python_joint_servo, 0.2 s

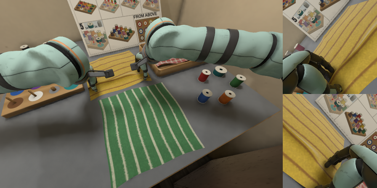R joints 117 48 -77 97 89 -79 80, 642 -1 13, 1 0 -100, 92 40 1, 49, tips 12 9 105, 18 59 106, 3 82 106. L joints 99 67 -58 125 105 -128 141, 570 173 13, 1 1 -100, -93 -36 -1, 19, tips 13 -23 104, 17 -63 105, 4 -47 105. Torso joints 53. Base. Head 0 28. Camera 303 1 315, 60 0 -80, 0 -100 0
right.servo_j([2.034, 0.839, -1.344, 1.690, 1.558, -1.374, 1.393])
right.gripper.move(0.049)
right.move_thumb(0.012, 0.009, 0.105)
right.move_index(0.018, 0.059, 0.106)
right.move_middle(0.003, 0.082, 0.106)
left.servo_j([1.734, 1.170, -1.021, 2.178, 1.825, -2.241, 2.464])
left.gripper.move(0.019)
left.move_thumb(0.013, -0.023, 0.104)
left.move_index(0.017, -0.063, 0.105)
left.move_middle(0.004, -0.047, 0.105)
torso.move(0.053)
base.move(0.000, 0.000, 0.000)
head.move(0.000, 0.489)

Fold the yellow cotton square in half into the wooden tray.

right.servo_j([2.031, 0.839, -1.344, 1.690, 1.554, -1.372, 1.393])
right.gripper.move(0.043)
right.move_thumb(0.012, 0.012, 0.105)
right.move_index(0.018, 0.053, 0.106)
left.servo_j([1.733, 1.170, -1.021, 2.178, 1.823, -2.240, 2.463])
left.gripper.move(0.018)
left.move_thumb(0.013, -0.022, 0.104)
left.move_middle(0.004, -0.043, 0.105)
